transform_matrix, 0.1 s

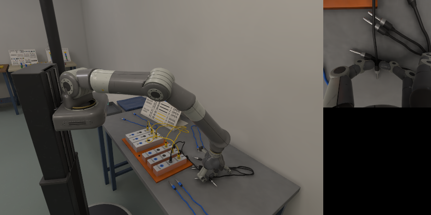R 684 -153 872, 0 9 -100, 95 33 3, 10, tips 0 -19 158, 30 121 161, 0 15 160, -30 124 157. Base. Camera 285 -844 1619, 17 90 -41, 98 -17 3
matrix: -0.327 0.945 -0.004 0.684 0.941 0.325 0.094 -0.153 0.090 0.027 -0.996 0.872; gripper: 0.010; thumb: 0.000 -0.019 0.158; index: 0.030 0.121 0.161; middle: 0.000 0.015 0.160; ring: -0.030 0.124 0.157
base: 0.000 0.000 0.000

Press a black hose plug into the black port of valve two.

matrix: -0.326 0.945 -0.003 0.684 0.941 0.325 0.094 -0.153 0.089 0.028 -0.996 0.872; gripper: 0.000; thumb: 0.000 -0.015 0.158; index: 0.030 0.124 0.157; middle: 0.000 0.010 0.160
